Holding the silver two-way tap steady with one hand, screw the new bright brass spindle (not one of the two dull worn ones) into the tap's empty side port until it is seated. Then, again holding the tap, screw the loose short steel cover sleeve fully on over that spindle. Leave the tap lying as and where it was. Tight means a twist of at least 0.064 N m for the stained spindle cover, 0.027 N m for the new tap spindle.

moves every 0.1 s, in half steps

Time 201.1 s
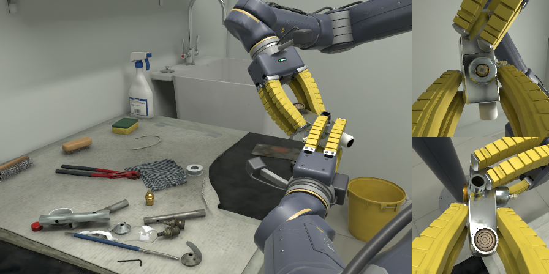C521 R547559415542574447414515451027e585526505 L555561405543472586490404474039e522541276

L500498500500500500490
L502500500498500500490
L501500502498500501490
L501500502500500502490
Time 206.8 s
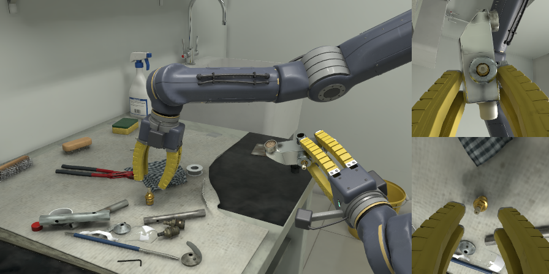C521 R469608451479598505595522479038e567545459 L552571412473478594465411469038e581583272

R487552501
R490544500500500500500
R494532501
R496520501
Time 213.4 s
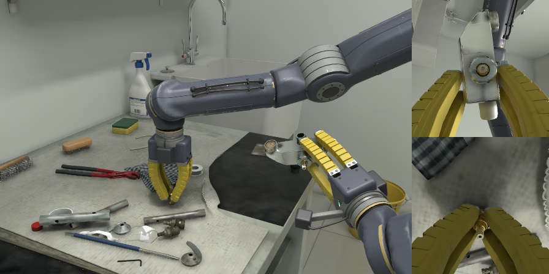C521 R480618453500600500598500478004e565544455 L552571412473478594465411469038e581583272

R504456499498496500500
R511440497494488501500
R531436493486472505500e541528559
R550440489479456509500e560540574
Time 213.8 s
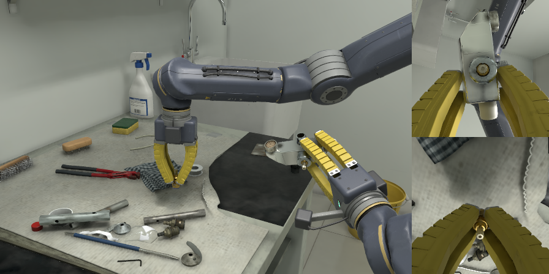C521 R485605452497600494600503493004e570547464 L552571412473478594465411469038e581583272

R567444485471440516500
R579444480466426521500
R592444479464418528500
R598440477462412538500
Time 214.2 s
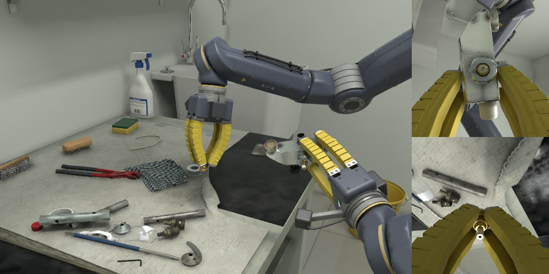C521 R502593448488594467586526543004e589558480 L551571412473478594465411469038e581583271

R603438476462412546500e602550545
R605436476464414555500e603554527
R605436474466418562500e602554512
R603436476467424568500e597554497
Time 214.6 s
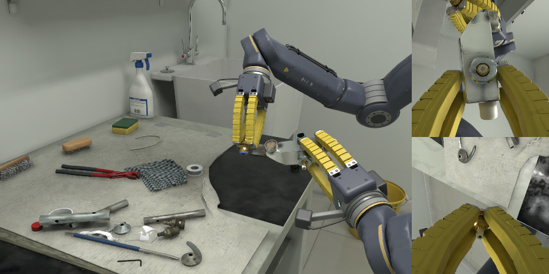C521 R522581443482578440537562569004e611570487 L552571412473478594465411470038e581583272

R603436476469430577500e597556482
R603436476470436583500e592556467
R597440474472446580500e581552456
R580450474477458570500e562544449
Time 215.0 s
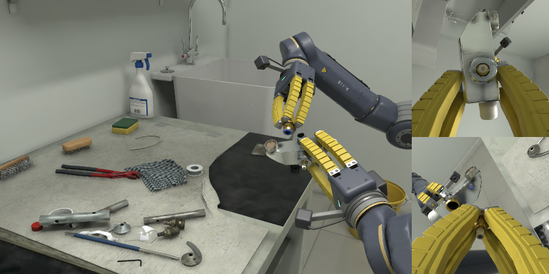C521 R546566438477548415457573553004e631582481 L552571412473478594465411469038e581583272

R556466472483470553500
R529486472490482533500
R508498475494492515500
R500502482
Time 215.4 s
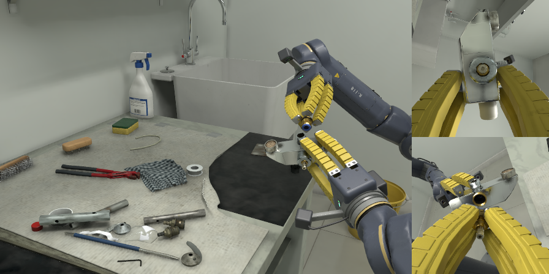C521 R552563432478537410437565542004e637587472 L552571412473478594465411469038e581583272

R498502489
hold
hold
hold
R499502496
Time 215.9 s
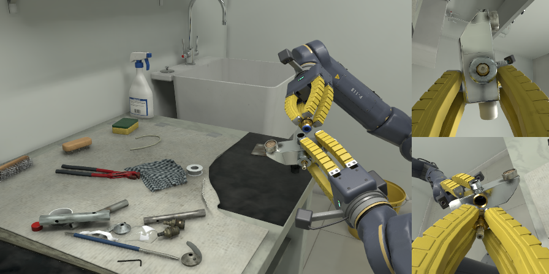C521 R552563431478537410437565542004e637588471 L552571412473478594465411469038e581583272

R496504491500498500500
R496506485
R495508478502498499500
R494510474
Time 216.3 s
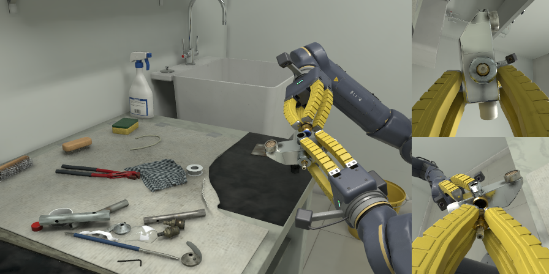C521 R551565428479537410437565542004e636588469 L552571412473478594465411469038e581583272

R493510478
R496508483
R499504487
R499502494
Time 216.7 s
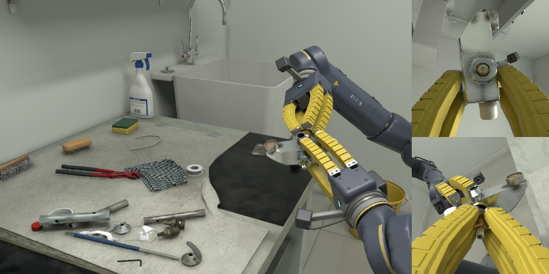C521 R550566424479538410437565542004e635589466 L552571412473478594465411469038e581583272

R499502498
hold
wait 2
R500500498
R499500494
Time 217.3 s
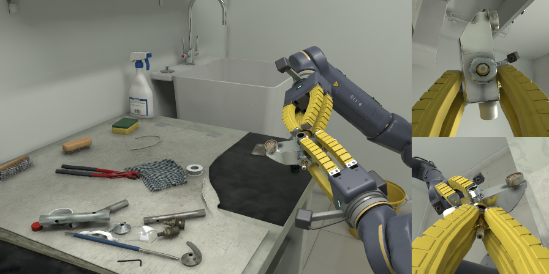C521 R550567424479538410437565542004e635589465 L552571412473478594465411469038e581583272

R498502491e495504486
R498502489
R498504489
R497504487
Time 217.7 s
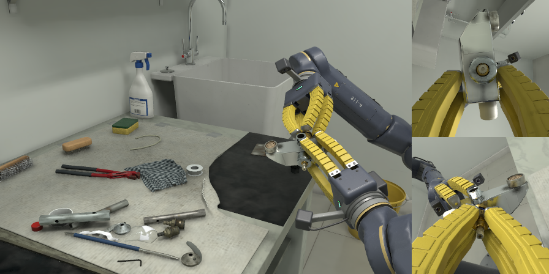C521 R549567422479538410437565542004e634590463 L551571412473479594465411470038e581583271

R501498502 L500498502500500500500
R503498505
hold
R499500498
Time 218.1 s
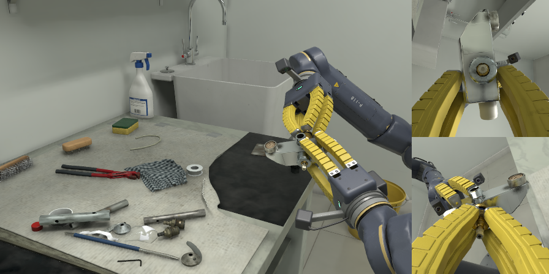C521 R550567423479538410437565542004e634590464 L551571412472479594465411470038e582583271

hold
hold
R500498498
R501498496
R499498496498498500500
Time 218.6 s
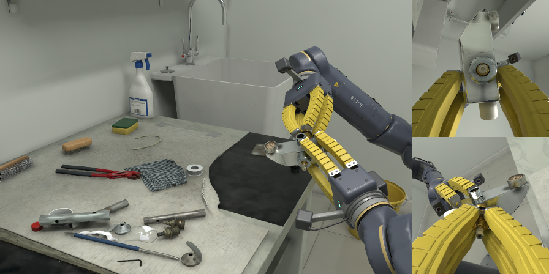C521 R550567422479538410437565542004e634590464 L551571412472479594465412470038e582583271

R497498497
R496500499500500500500
hold
R500502502
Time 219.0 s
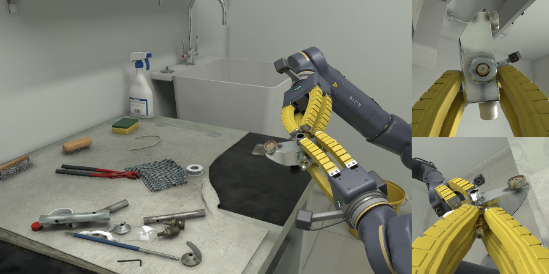C521 R549567422480538410436565541003e633590464 L551571412472479594465411470038e582583271

hold
R502502500
hold
R502500500
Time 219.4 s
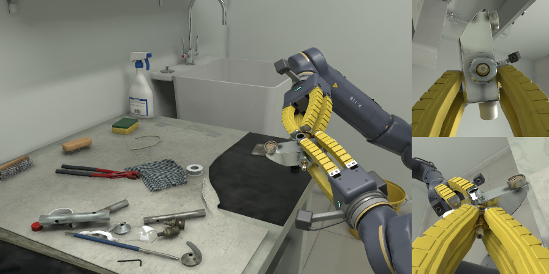C521 R549567422480538410437565541003e634590464 L551571412472479594465411470038e582583271

R502500499 L500498500
R502498500
R500498500
hold
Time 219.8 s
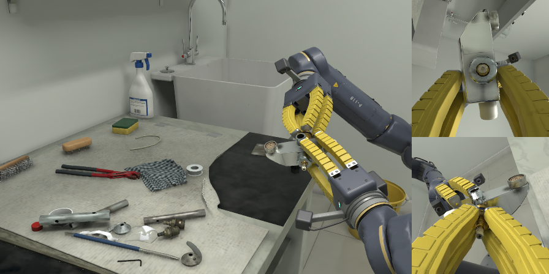C521 R549567422480538410437565541003e634590464 L551571412472479594465411470038e582583271

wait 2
R498500500
R499502498
R499504496
R498504493
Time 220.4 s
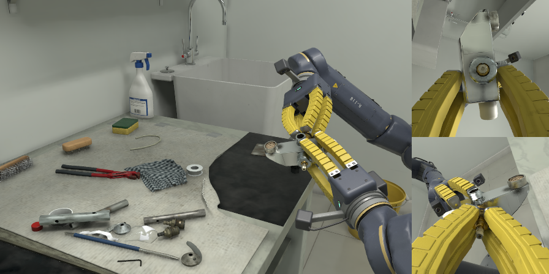C521 R549567422480538410436565541003e634590463 L551571412472479594465411470038e582583271

R498504491
R498504491
R498504491
R498504491
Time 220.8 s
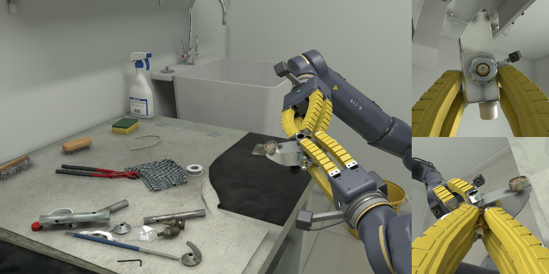C521 R549568420480538410437565541003e634591462 L551571412472479594465411470038e582583271

hold
R499500498
hold
hold
hold
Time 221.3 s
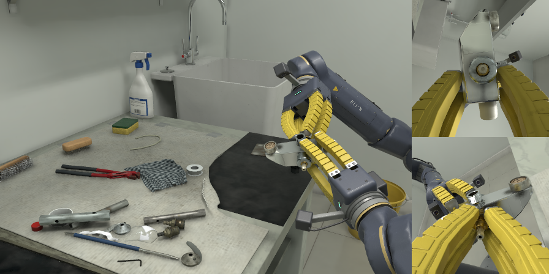C521 R548569419480538410437565541003e633591461 L551571412472479594465412470038e582583271

R500500500492514467500e503498511
R500500498484528432500e509492531
R500500498480536413500e511486546
R500500498478540402500e512484550
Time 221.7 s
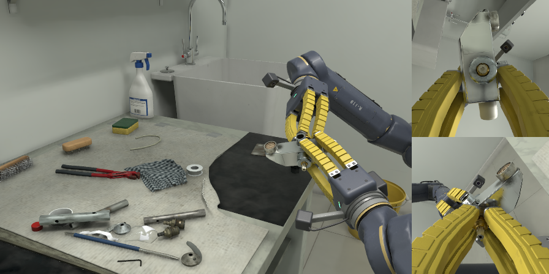C521 R548568419480537409477588541003e635589467 L551571412472479594465412470038e582583271

R500502500477542398500e512482552
R500502500476544395500e512478552
R500500500476544395500e510476552
R500500498476544395500e508476551
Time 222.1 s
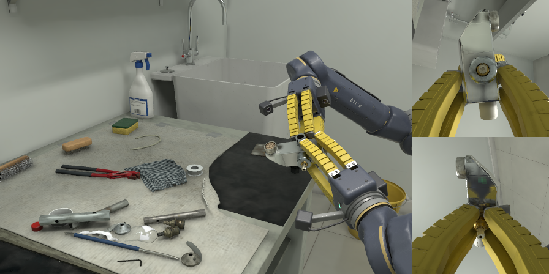C521 R548569419480537409549584524003e638585478 L551571412472479594465411470038e582583271

R500500498478544396500e506474551
R500500500476542395500e503472548
R500500500476542395500e503472546
R498500500476544397500e501470546
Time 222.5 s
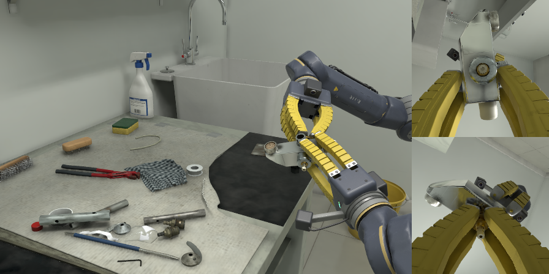C521 R548569419480537409597524488003e639579489 L551571412472479594465411470038e582583271

R500500498478544396500e501468546
R500500500478542396500e498468543
R500500500476542395500
R498500500476544395500
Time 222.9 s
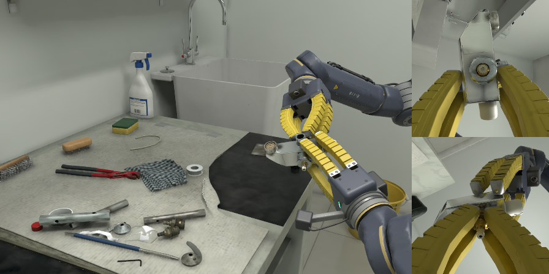C521 R548569419480537409568439460003e638571499 L551571412472479594465412470038e582583271

R500500498477544398500e497466536
R500500498477544398500e496468534
R500500500476544395500e494466534
R498500500476542395500
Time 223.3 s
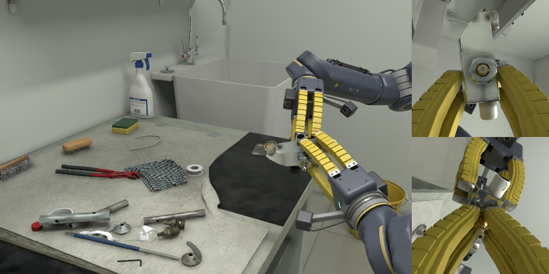C521 R548569419480537410490407464003e638564507 L551571412472479594465412470038e582583271

R500500500476542395500
R500500498476544395500
R500500498478544396500e489464528
R500500500476542395500
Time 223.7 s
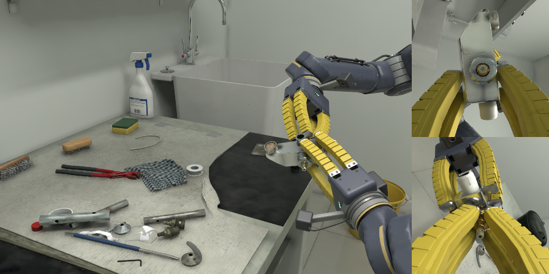C521 R548569419480538410419442494003e635555514 L551571412472479594465412470038e582583271

R500500500476542397500
R500500500477542400500
R499500498481536415500
R498500500486526437516
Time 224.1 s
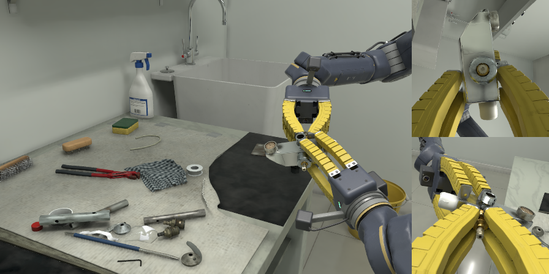C521 R548569419480537409403505524003e633547519 L551571412472479594465412470038e582583271

R500500500492514465500
hold
hold
hold
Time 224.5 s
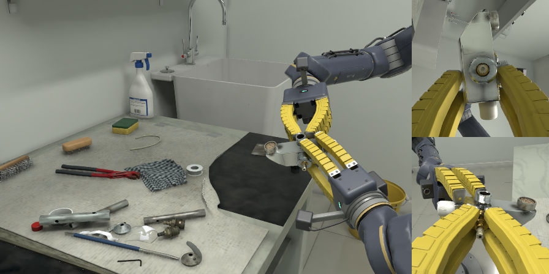C521 R548569419480537409409528532003e632545521 L551571412472479594465412470038e582583271

hold
hold
hold
R500500500501498504500
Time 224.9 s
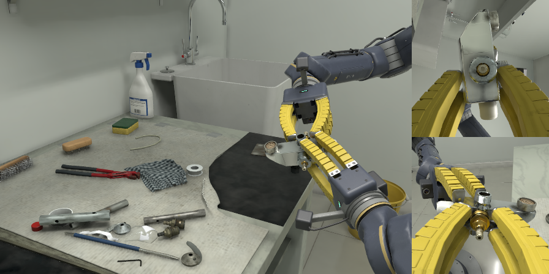C521 R548569419480537409409527531023e632545520 L551571412473479594465411470038e582583271

R500500498507486531500
R500502498514474561500
R500502498520466585500e514540477
R500500500522460598500e515544473
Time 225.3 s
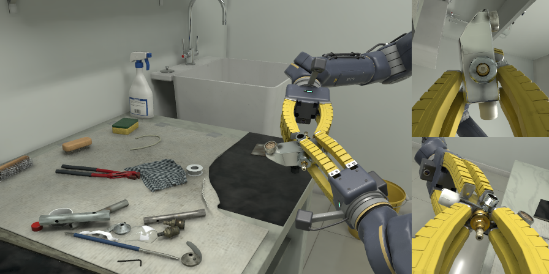C521 R548569418480538410402486516023e634550517 L551571412472479594465411470038e582583271

R500500498523458600500e513542472
R499500498523458600500e511540472
R500500500523458602500e511538470
R500500500523458602500e509538469
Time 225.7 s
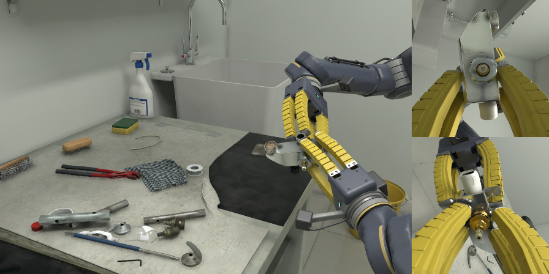C521 R548569418480537409441422481023e636559511 L551571412472479594465411470038e582583271

R500500500523458600500e508538467
R500500498523458600500
R500502500523458600500
R500500500524458603500
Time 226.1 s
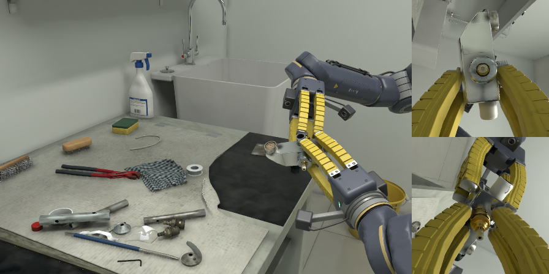C521 R548569418480537409519411459023e638567504 L551571412472479594465411470038e582583271

R498500500524458603500e506536460
R500500498523458600500e505538456
R500500498523458600500e504534458
R500500500523458602500e502530459
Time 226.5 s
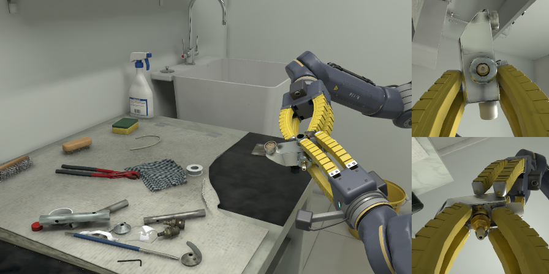C521 R548569418480538410585461465023e639574495 L551571412472479594465411470038e582583271

R500500500523458602500e500530459
R500500498523458600500e498530456
R500500498523458600500e497528454
R500500500523458600500e495528453
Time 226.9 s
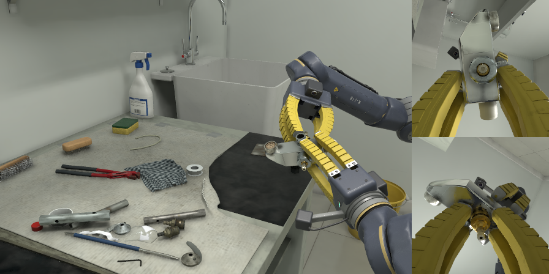C521 R548569418480537409593537495023e638581486 L551571412472479594465411470038e582583271

R498500500524458603500e495526453
R499500498523460598500e493524453
R500500500519466581500e493518459
R500500500514474561477
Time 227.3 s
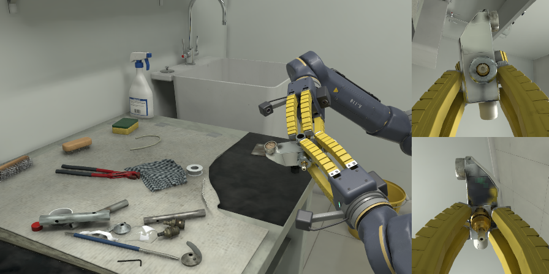C521 R548569418480538410544586526023e637586476 L551571412472479594465411470038e582583271

R500500500508486535500
hold
hold
hold
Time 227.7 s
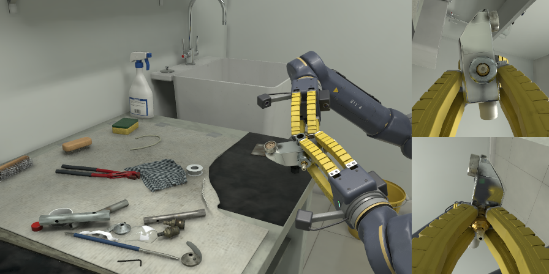C521 R548569418480538410528591531008e637587474 L551571412472479594465411470038e582583271

hold
hold
hold
R500500498492512467500
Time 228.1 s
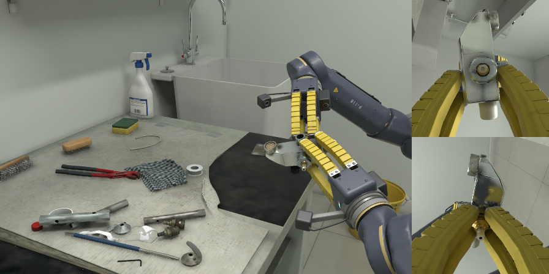C521 R548569418480538410528591531005e637586474 L551571412472479594465411470038e582583271

R500500498485526435500e505486532
R500500500480536415500e507482539
R500500498478540404500e508478543
R498500500477542400500e505474547
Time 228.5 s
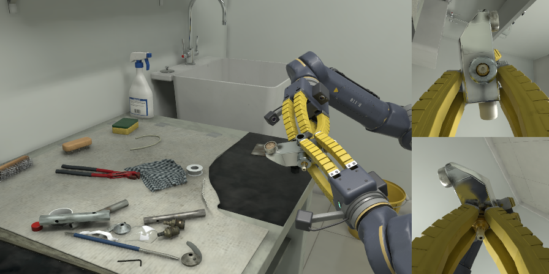C521 R548569418480537409580560507005e638583482 L551571412472479594465411470038e582583271

R498500500477542398500e503472546
R500500500477542398500e504472544
R500500500477542398500e502472544
R500500498477542400500e500470541
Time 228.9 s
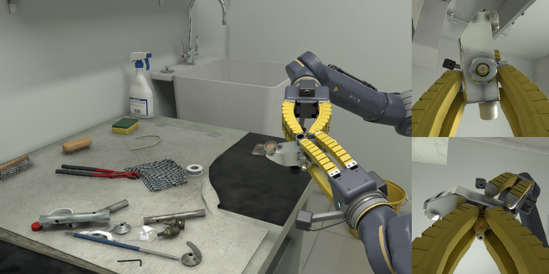C521 R548569418480537409595485473005e639576492 L551571412472479594465412470038e582583271

R499500498477542400500e500468541
R500502500477542400500e498468541
R500500500477542398500e497468538
R500500500477542398500e493466535
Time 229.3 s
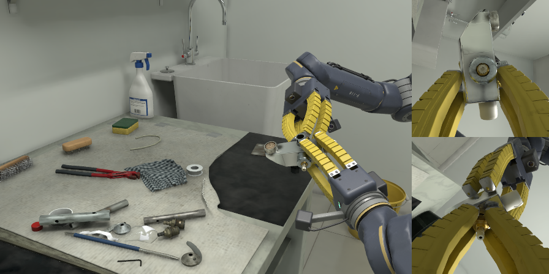C521 R548569418480537409545421458005e638569501 L551571412472479594465412470038e582583271

R500500500477542398500e493466535
R500500500477542398500e492464535
R500500498477542400500e490464533
R500502498479542400500e490462533
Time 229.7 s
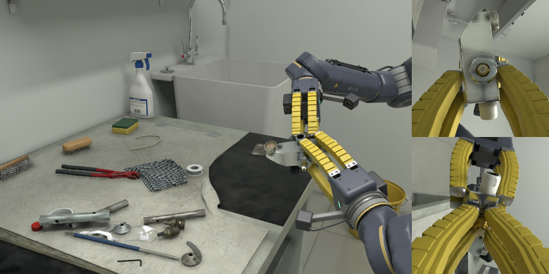C521 R548569418480537409465411471005e637562509 L551571412472479594465412469038e582583271

R500500500477542398500e489462530
R498500500477542398500
R500500500477540400500
R500500500477540400500
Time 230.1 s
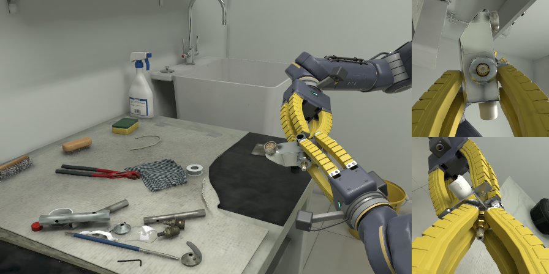C521 R548569418480538410412452500005e634553515 L551571412472479594465412470038e582583271

R500500500477540402500
R500500500481534417500
R500500500486526437516e491478512
R500500500494514466500
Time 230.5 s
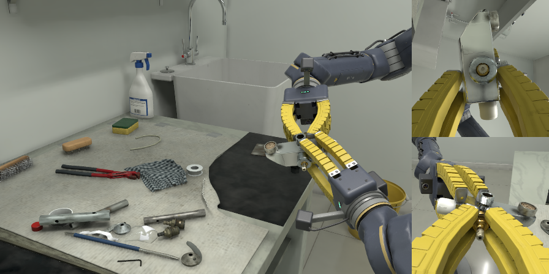C521 R548569418480537409407523530005e632546520 L551571412472479594465412470038e582583271

hold
L500498500
R500500498501498506500
R500500500507486532500
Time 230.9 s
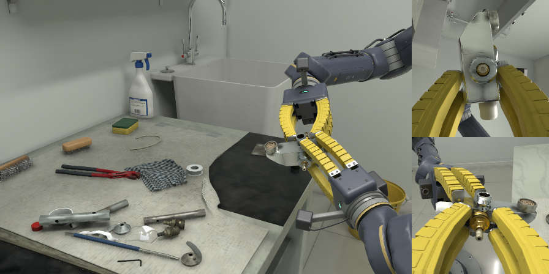C521 R548569418480537410409526531023e632546520 L552571412472479594465411470038e582583271

R500500500514474563500
R500500500519466585500
R500500500522460596500
R500500500523458600500
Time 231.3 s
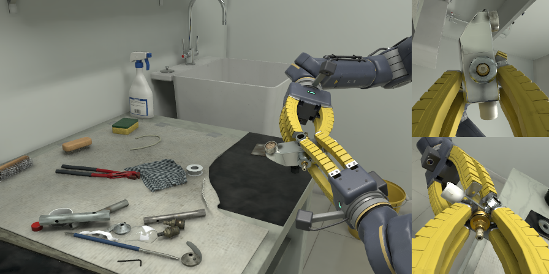C521 R548569418480537409406467507023e634552516 L551571412472479594465411470038e582583271

R500500500525458601500e511542470
R500500500524458603500
R500500500523458602500
R500500500523458600500
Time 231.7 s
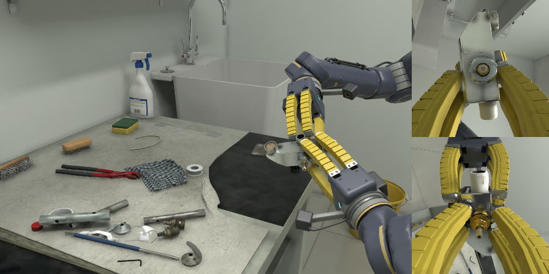C521 R548569418480537409459413473023e637561509 L551571412472479594465411470038e582583271

R500500500523458600500e507538465
R500500500523458602500
R500500498523458602500
R500500498525458601500
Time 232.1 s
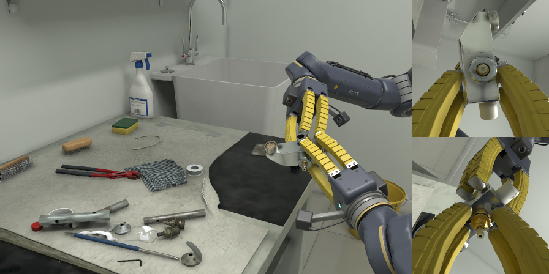C521 R548569418480537409530414458023e638569502 L551571412472479594465411470038e582583271

R498500500525458601500e502534459
R500500500523458602500e503538453
R500500498523458600500e503534455
R500500500523458600500e500530459
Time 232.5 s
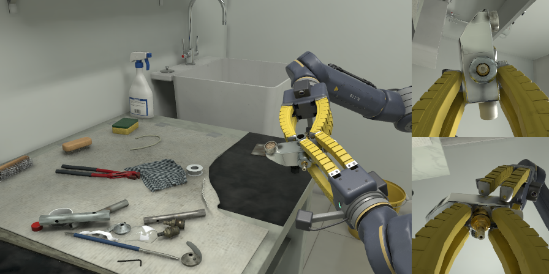C521 R548569418480538410593479471023e639576493 L551571412472479594465411470038e582583271

R500500500523458602500e498528456
R500500500523458602500e496528456
R500500498523458600500e495528453
R499500498525458601500e493526453
